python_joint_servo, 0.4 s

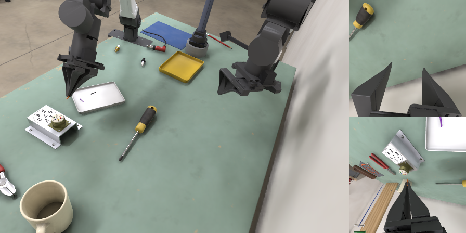R joints 12 29 80 29 91 -42, 593 -220 112, 66 12 -74, -63 63 -46, 3. L joints 12 28 59 87 89 52, 428 182 166, 10 -4 -99, -64 76 -10, 75. Camera 974 135 555, -69 -12 -71, -32 94 15
right.servo_j([0.211, 0.506, 1.390, 0.513, 1.595, -0.728])
right.gripper.move(0.003)
left.servo_j([0.211, 0.490, 1.026, 1.519, 1.552, 0.914])
left.gripper.move(0.075)

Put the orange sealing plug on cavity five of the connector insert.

right.servo_j([0.074, 0.507, 1.504, 0.153, 1.348, -0.356])
right.gripper.move(0.000)
